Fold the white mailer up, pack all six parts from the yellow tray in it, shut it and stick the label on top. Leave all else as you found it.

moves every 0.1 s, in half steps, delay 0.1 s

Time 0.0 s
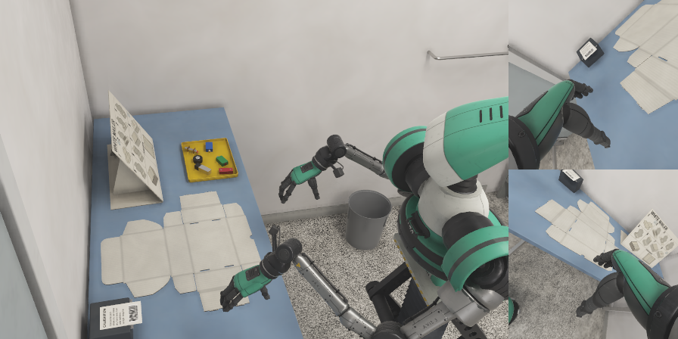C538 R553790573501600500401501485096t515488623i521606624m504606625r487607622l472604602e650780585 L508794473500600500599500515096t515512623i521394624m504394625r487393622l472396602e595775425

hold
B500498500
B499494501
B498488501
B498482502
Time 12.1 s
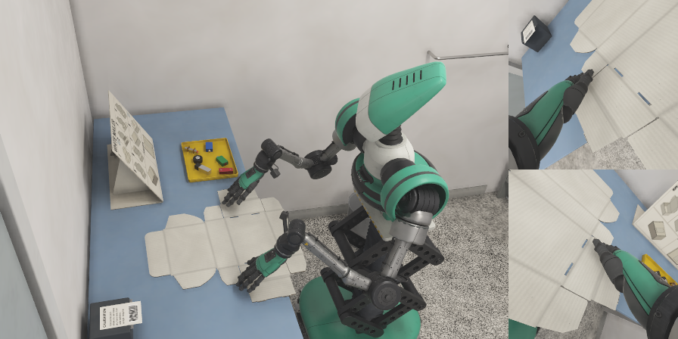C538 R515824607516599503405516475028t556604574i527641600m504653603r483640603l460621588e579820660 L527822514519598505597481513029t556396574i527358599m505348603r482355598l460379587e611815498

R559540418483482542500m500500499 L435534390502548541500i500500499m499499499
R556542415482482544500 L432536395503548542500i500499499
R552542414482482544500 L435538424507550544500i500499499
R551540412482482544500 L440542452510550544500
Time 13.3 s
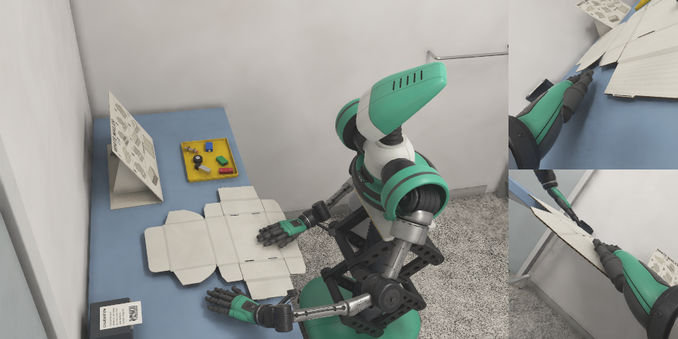C538 R536846564445576465436435459028t556604574i527641600m504653602r483642601l460621587e627824661 L501838490469593521577537449029t556396574i527357598m504347602r482355598l460378587e610811493

R487518496489502517500r499502496e559492432 Ll500498497
R493526496493500510500r499503496e556490429 L490508516503504503500i500499498
R497526497l499501498e532492453 L468524550507514510500
Ri500502497r499502497e508498483 L448530581510522513500
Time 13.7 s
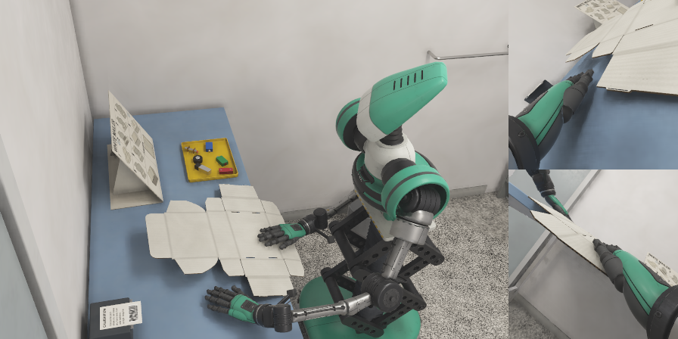C538 R535848563437567460444426463028t555604574i526642599m504653602r482645598l460624584e638823650 L500839492468592523576539448029t556396574i527357598m504347602r482355598l460379587e610811494

Ri500502497r500501497e499502499 L446524596509522508500i500500499
Rr500500498e496502501 L455512596506516506500i500500499
Ri501502497r500500498l500498502e496502501 L461504596503514506500
Rr500497501l501497502e496502501 L469502579504512504500i500499499
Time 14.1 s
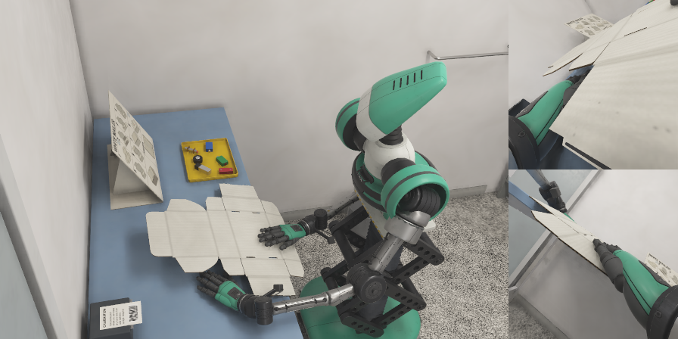C538 R535848563437567460444426463029t555604574i526643598m504653602r482646597l459625582e639822648 L489843512466588532565547440028t556396574i526361602m504347602r482355598l460379587e599811502

Ri501502496r500500497l501498501e496502501 L482502544i500496495
Ri501501497r500499498l500498500e496502501
Ri501500497m500500501r500502496l500498501e496502501
Rt501499501m500500501r500500498l500497503e497502500
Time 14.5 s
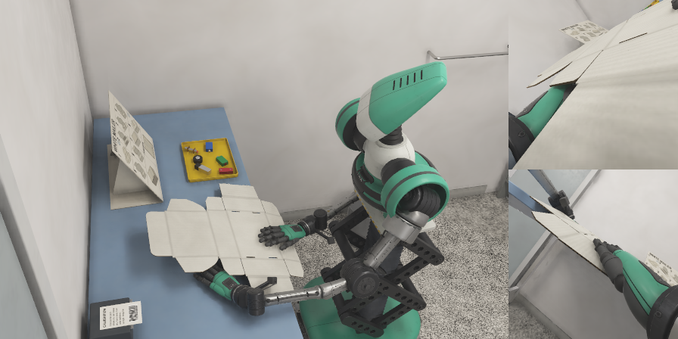C538 R535849563438567460444426463030t555605574i526644596m504654601r482646593l460626580e639822648 L486843520466588535562548438028t556396574i526360601m504347602r482355598l460379587e595810506

Rm500499502r501499500l500496505e497502500
Ri500498500m500498503r501498503l500495506e497500500
Ri500499502r500499504e499500499
Ri500499503m500499501r500499504l500495507e499500499
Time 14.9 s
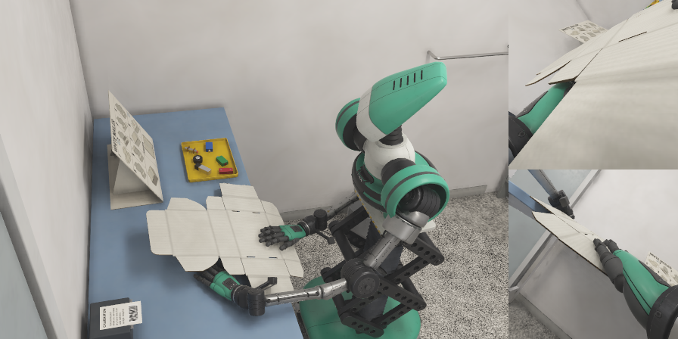C538 R535849563438567460444426463030t555605574i527643594m504655600r482647593l460626579e639822648 L486843520466587535562548438028t556396574i526360601m504347602r482355598l460378587e595811506

Rm500498503r500498504l500494507e499502499
Rt502498501i499498503r500498503l500494508e499502499
Ri499499501r500498503e492504509
Rt502498501i499499501m501499501r500498504l501494507e475508526
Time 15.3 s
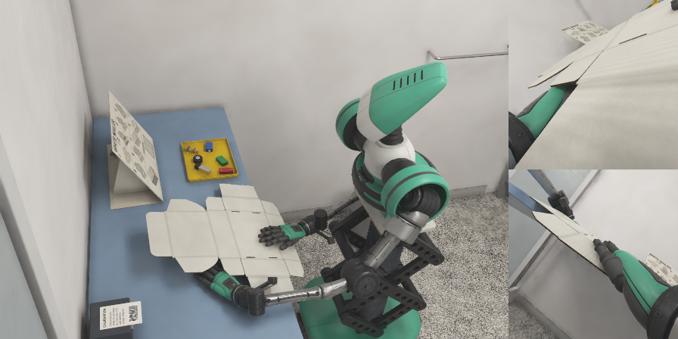C538 R535849563438567460444426463029t555604574i527643597m504654602r482646595l460625581e639822648 L486843520466587535562549438028t556396574i526360601m504347602r482355598l460378587e595811506

R496512501t501499501i500499501m501499500e459510541
Rt502499501i500500501r500497504e451510547
R496512501501502496500t501500501r500496504l500494507e451508544
R493506504507502487500t501499501i500501499r500495505e460506531 L499502499500502500500
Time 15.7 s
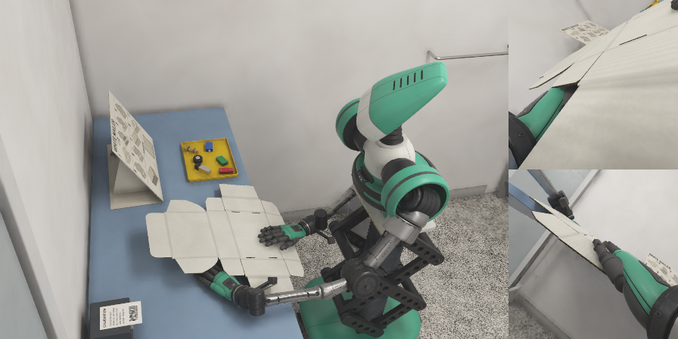C538 R535849563437567460444426463029t556604574i527643597m505653602r482646597l460624582e632824655 L486843520466587535562548438028t556396574i526360601m504347602r482355598l460378587e595811506

R490500504511502480500t501499501m499501500r500497504l501494508e456504527
R487496504514502475500r500498502e441504531 L496500499500504500500
R487496504514500472500l501493508 L494500500
R490496504515500470500m500500499r500497503 L494500500500504500500
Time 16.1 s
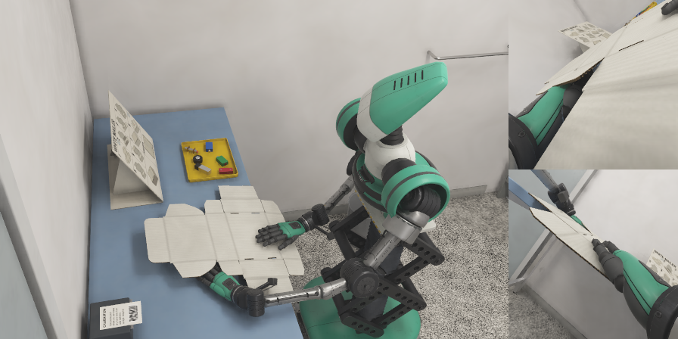C538 R535847564445576466436435459031t557603575i527643597m504654602r483644599l461622586e624825661 L486843520467587535560549437028t556396574i526360601m504347602r482355598l460378587e594810506

R493496504517500472500m500501498r500499501l500494506
R500500508521500462500m500501499 L499494501
R509504511528500449500t499501499m500500501l500495505 L501490501
R513512510528498452500i500499501r499499501 L507480501
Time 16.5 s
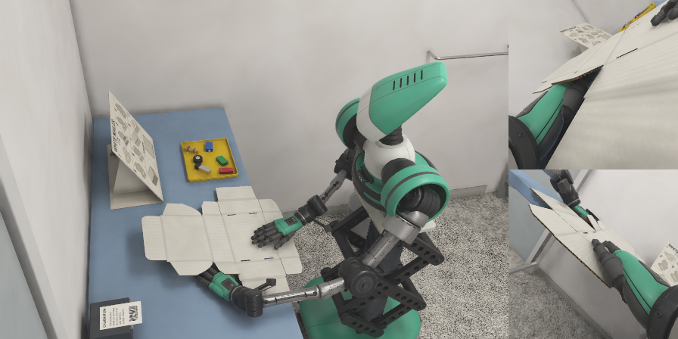C538 R535844565460588476425453453032t557603575i527644596m504655600r483646597l461621587e612825664 L486842520467587536560548436028t556396574i526360601m504347602r482355598l460378587e593809506

R510524507520498463500i500499502r499497503l499495505 L514468503500502500500t499499499m501500499
R506532506513498473500t499501500i500497504m501495505r500495505 L520460506499510499500t502499498
Rm501493508r500495506l500495505 L525458508497518497500
Ri501496505r500492510l500495505 L530460510497524497500t508501497i501497496
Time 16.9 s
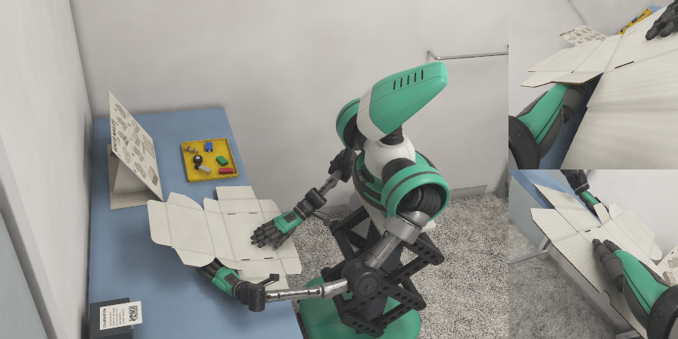C538 R537842566471594483421466449035t556604575i526647592m503660593r482649591l460623585e605826662 L489837521470589535558546433027t547395577i526360601m505347602r482355598l460378586e595810505

Rm502493508 L535468513497528497500t512502497
Ri501493508m502492510r500490512 L538474518492530497500t515503496l500499498
Ri501493509m502491511 L538480524484532493500
R496530501507500482500i501495507m501492509r500491510 L535488524477532489500t514502496i500497496
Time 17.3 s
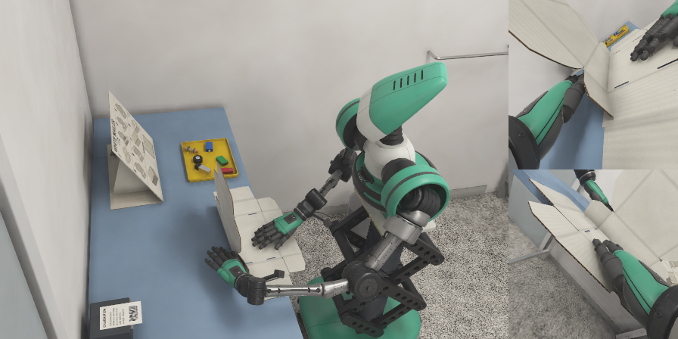C538 R537844566471594483421466449032t556604574i527646593m505657597r482647595l460622586e606826663 L496831523479591535547541422026t549394575i527360601m505347601r482355598l461378587e595808502

R497534503506500486500i501494507m501492509 L531498523473532487500t513503497
R494538503506500489500r500491510l500497503 L525504520469528492500t516504497
R496540504507500487500m501492509r500491510 L521508516469522497500t515505499
R499532504510500482500i500493508 L506504503490506501500t512505500
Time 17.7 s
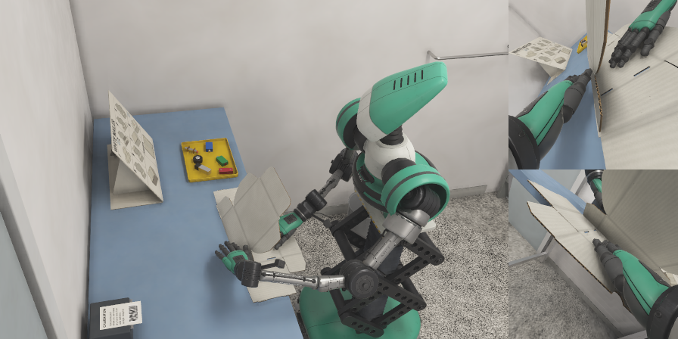C538 R537844566468593481422462449031t556604574i528645595m505655599r482646596l460621587e607826663 L503830527492598520533521408027t556395572i526359601m505347601r482355598l461379588e592804500

R499526504513500473500m500493509r500491510l500498502 L487502490518488504500t510505501
R501524504514500472500i499492509 L472506480534476508500
R499528504m499491511r500491509 L462508473535470513500t505503501
Ri499492509m499489513r500490510l500499501 L458512475527468513500t504503501
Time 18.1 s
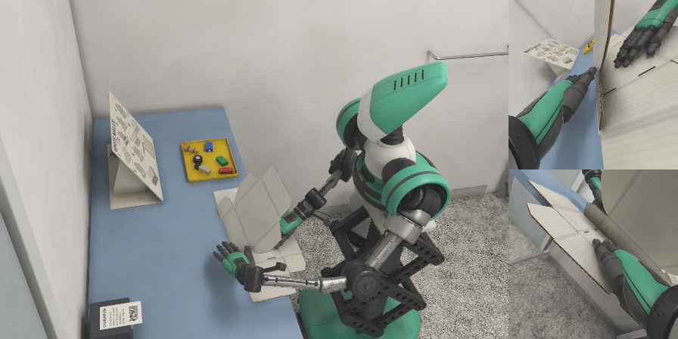C538 R537843566471594483421466449032t556604574i527645595m505656599r482646596l460621587e606826662 L500830525486594531540534415031t564399572i526359601m505347601r482355598l461379588e593805500

Ri499491510m500489512 L459518479516470510500t502502502
R497502508m500488512l501500500 L477516449500468500500t498500502
R496460513i499492508m500486514l500501499 L503512404484462487500t496499502
R472444520514484480500i499493507m499489511l500502498 L524500388479458479500t498499501
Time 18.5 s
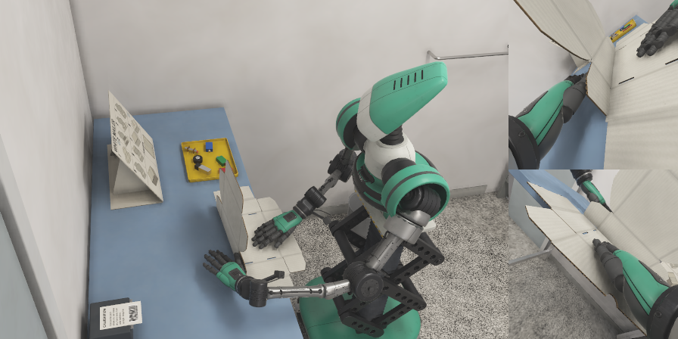C538 R537841567473595483421469448027t556604574i527641600m506652604r483642601l460621588e605826662 L494832517476591533557541428032t564400574i526359601m505347601r482355598l461379588e596808501

R443448526516460482500i499499501m498495505r500499500 L535492408480456475500t493497500
R424458531516446484500i500505495m499503497r500506494 L542482455484452470500t494497500
R417462533514442486500i500506493m500507493r500508492l500501499 L548476500491448466500
R417462533513440487500i501505494 L551472528496446465500t497499500e534512494
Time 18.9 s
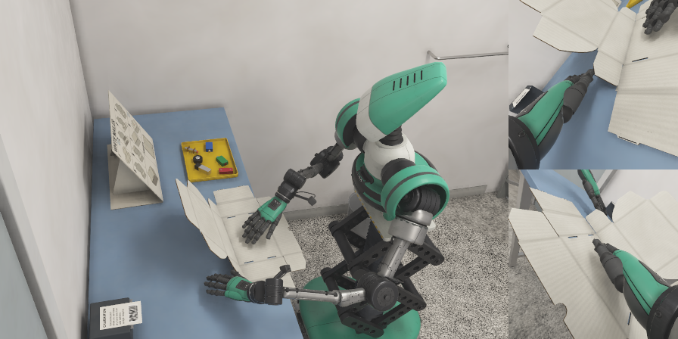C538 R526832572487598488436482425023t556604575i526639601m504645611r483640602l460622586e587822664 L502831501487598515584519448029t557397575i526359601m505347601r482355598l461379587e606808492

R418460531511440489500m500507493 L554470534499446465500t501500500e520510500
R441470523506456492500r500501499 L554468534500446463500t500500499e506506503
R473484510501480496500 L555470532500446463500
Rm500500499 L538478524499462473500t498499500
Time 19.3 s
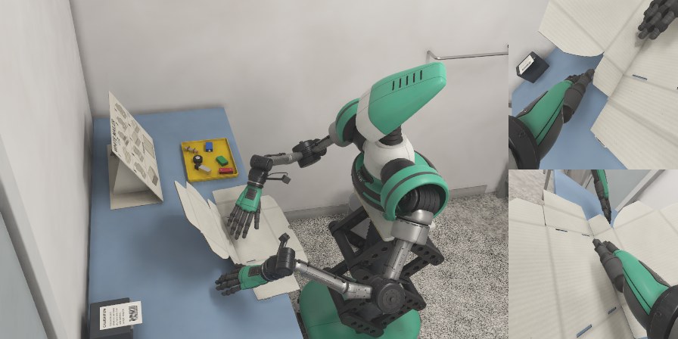C538 R512826577497600492465491407029t556604575i527643597m504653603r482645598l460623585e568811666 L514825507507599513599495485029t557397574i526359601m505347601r482355598l461379587e611810492

L518488513500482486500t494498501
Rm500501499 L503498503t498499501
Rm500501499 Lt499500500
L500502500500502500500t501500500
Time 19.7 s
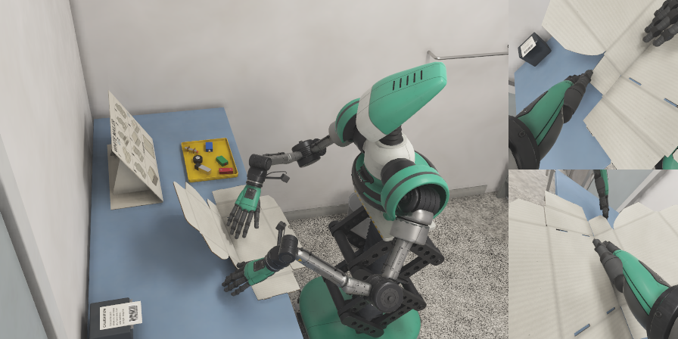C538 R512825577497600492466491407030t556604575i527643597m504654601r482645598l460623585e567811665 L518822510514598514599486498028t554396575i526359601m505347601r482355598l461378587e610810492

Lt497499500
R500496500 L500496500t498499500
R500484500e497478508 L500482500t501500500e501482496
R500466500e497454511 L500466500l499498497e504460496
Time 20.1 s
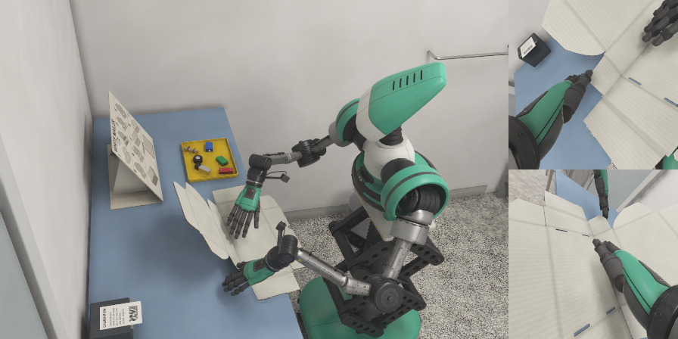C538 R512825577497600492465491407029t556604575i527643597m504654602r482645598l460623585e567811665 L518822510514598514599486498027t553395575i526359600m505347601r482355598l461378587e610810492

R501448501500500503500e500438511 L500448500e506442494
R503444500e500438506 L501444501t502501500e504440496
R501450501e501442504 L503450500t501500500e506444497
R500458500e503446503 L500458500e507448499
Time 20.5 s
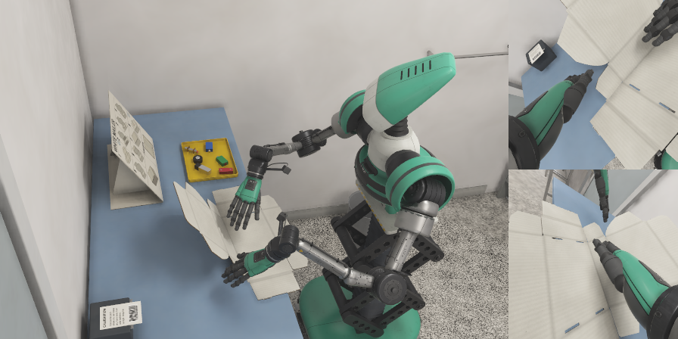C538 R512814577496600492466491407029t556604575i527643597m504654602r482645598l460623585e566800667 L518811510514598514599486498028t555396574i526359600m505347601r482355598l460379587e610800491

R500466500500500497500e506448503 L500466500e508452500
R500476500e508454503 L500476500e510456501
R500492500e506474503 L500494500e508474500
hold
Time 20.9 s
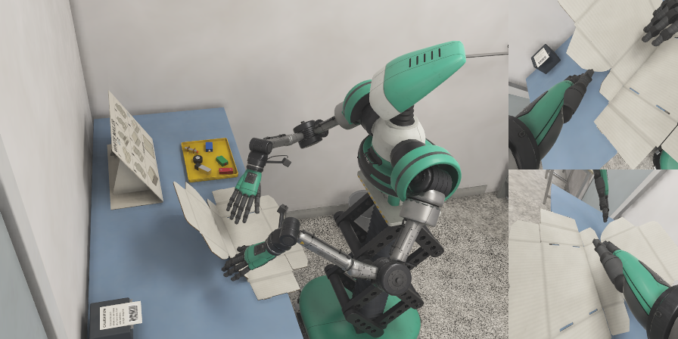C538 R512808577497600492465491407029t556604575i527643597m504654602r482645598l460623585e567789668 L518805510514598514599486498028t556396574i526359600m505347601r482355598l460379587e611789491

L500504500
hold
hold
Lt501500500i500498497l500499499
